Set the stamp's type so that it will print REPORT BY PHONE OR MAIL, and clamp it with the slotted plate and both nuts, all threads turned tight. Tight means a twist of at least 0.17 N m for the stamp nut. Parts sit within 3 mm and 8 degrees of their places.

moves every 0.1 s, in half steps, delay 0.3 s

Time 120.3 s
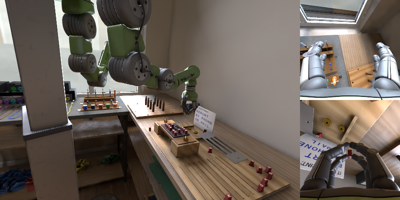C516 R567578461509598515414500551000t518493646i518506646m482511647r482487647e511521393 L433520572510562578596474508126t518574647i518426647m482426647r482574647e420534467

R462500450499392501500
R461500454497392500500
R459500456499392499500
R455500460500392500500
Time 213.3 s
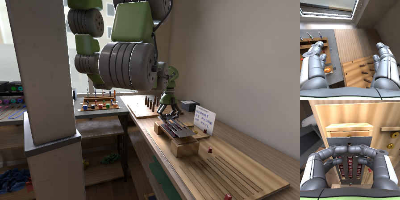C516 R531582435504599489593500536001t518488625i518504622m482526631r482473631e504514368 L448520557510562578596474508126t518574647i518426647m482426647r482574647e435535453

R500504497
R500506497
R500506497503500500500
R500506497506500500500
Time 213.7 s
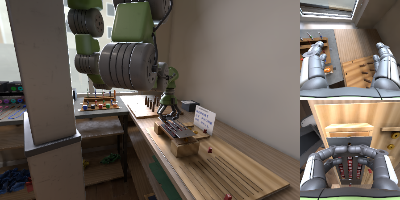C516 R531583435504599489593500536001t518488625i518504622m482526631r482473631e504515368 L448520557510562578596474508126t518574647i518426647m482426647r482574647e435535453

R498506496510500504500
R498508496511500505500m500475487e498518479 Le500498500
R500498497499500499500e500498506 Le500500500
R501492501
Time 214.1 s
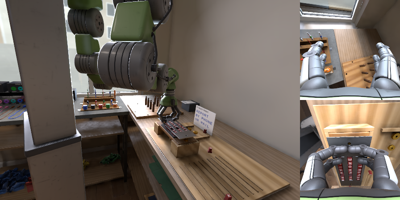C516 R531584434504600492593499536001t518488625i518504622m482526630r482472631e503516367 L448520557510562578596474508126t518574647i518426647m482426647r482574647e435535453

hold
hold
Rr500526486
hold
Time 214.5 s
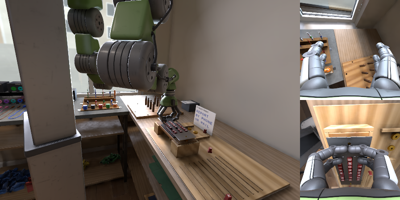C516 R531585435504600492593499536001t518488625i518504622m482526630r482472631e503516367 L448520557510562578596474508126t518574647i518426647m482426647r482574647e435535453

hold
hold
hold
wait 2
R500496497499500499500
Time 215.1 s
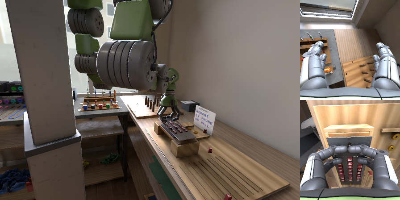C516 R531585435504600492593499536001t518488625i518504622m482526631r482473631e503516367 L448520557510562578596474508126t518574647i518426647m482426647r482574647e435535453

hold
R499494499496500499500
R499492499
R500490497496500499500
R500490497m500475486
R499490499
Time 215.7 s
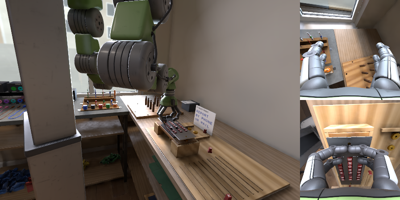C516 R531584435504599491593499536001t518488625i518504622m482526631r482473631e503515367 L448520557510562578596474508126t518574647i518426647m482426647r482574647e435535453

R500490497
R500492497
R500494497
hold
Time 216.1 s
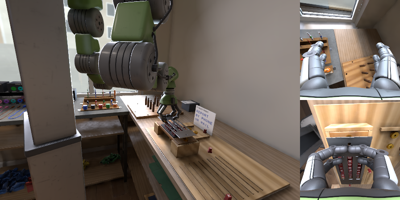C516 R531583435505599489593499536001t518488624i518504622m482526631r482473631e503514368 L448520557510562578596474508126t518574647i518426647m482426647r482574647e435535453

hold
hold
hold
hold
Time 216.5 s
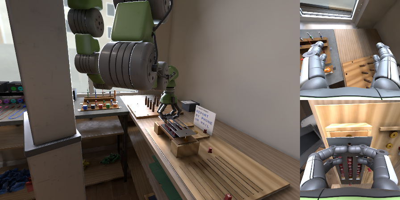C516 R531581435505599489593499536001t518488624i518504622m482526631r482473631e504514368 L448520557510562578596474508126t518574647i518426647m482426647r482574647e435535453

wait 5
R498498496
R498502496497500500500
R498504496
R498504496
R498504496
R500504497
R500502497
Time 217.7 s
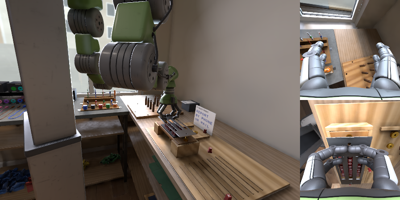C516 R531582434505599488593500536001t518488624i518504622m482526631r482473631e504514369 L448520557510562578596474508126t518574647i518426647m482426647r482574647e435535453

R500504497
R500504497
R500506497501500501500
R500506497504500501500
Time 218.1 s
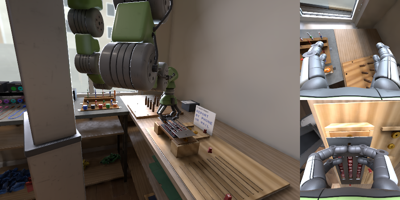C516 R531583434505599488593500536001t518488624i518504622m482526631r482473631e504515369 L448520557510562578596474508126t518574647i518426647m482426647r482574647e435535453

R501506496509500503500
R501504496513500504500
R498504496514500505500
R498504496513500504500e497518480
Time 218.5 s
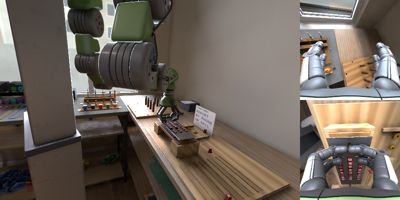C516 R531585434504599490593500536001t518488624i518504622m482526631r482473631e504515368 L448520557510562578596474508126t518574647i518426647m482426647r482574647e435535453

R500504497510500504500
R500504497506500503500
hold
R500500497
